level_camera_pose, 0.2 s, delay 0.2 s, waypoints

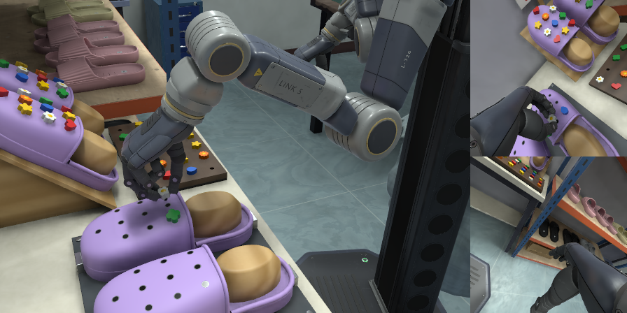R 201 511 1245, 0 100 0, -100 0 -9, 96, tips 15 -12 123, 21 106 124, 4 106 125, -13 107 122, -28 104 102. L -103 405 591, 15 99 6, 99 -15 7, 13, tips 15 -33 125, 24 -61 126, 6 -60 126, -10 -43 56, -22 -42 51. Base. Camera 523, 0 51 86, 100 -1 0
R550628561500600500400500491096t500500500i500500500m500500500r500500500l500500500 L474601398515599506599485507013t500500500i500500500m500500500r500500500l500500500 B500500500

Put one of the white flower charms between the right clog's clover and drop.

L474602398515599506599485507000t500491497i499505499m500505498
